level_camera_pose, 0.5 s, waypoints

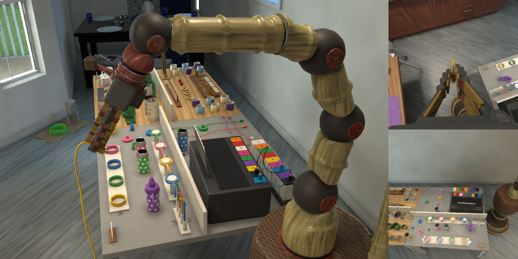R -226 420 745, -51 86 3, 2 -2 100, 11. Base. Camera 1102, -1 47 89, 100 1 0
R443605436449586503502498600011 B500500500

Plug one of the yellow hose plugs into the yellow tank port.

R443598397450587494486499599000
